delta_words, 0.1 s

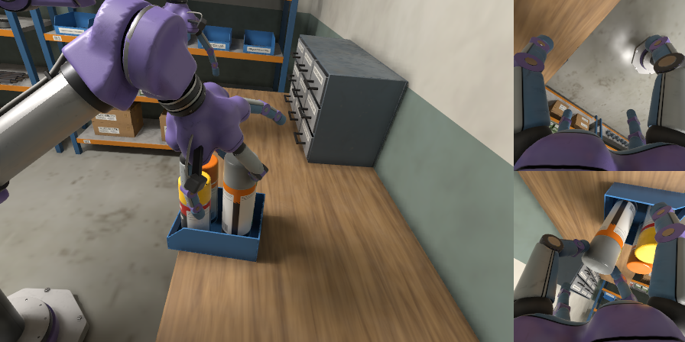R -2 297 437, 42 81 40, -69 0 72, 59, tips 0 -38 178, 116 0 177, 0 41 178, -116 0 177. L -215 276 914, 0 100 0, 6 0 -100, 195, tips 0 110 179, 110 0 179, 0 -110 179, -110 0 179. Camera 1387, 6 58 81, 100 -10 0

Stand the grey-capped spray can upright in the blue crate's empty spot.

R left 1 down 25 near 1 tipaway 0 close 15t500518492i501500499m499472487r499500499 L right 0 tipaway 0
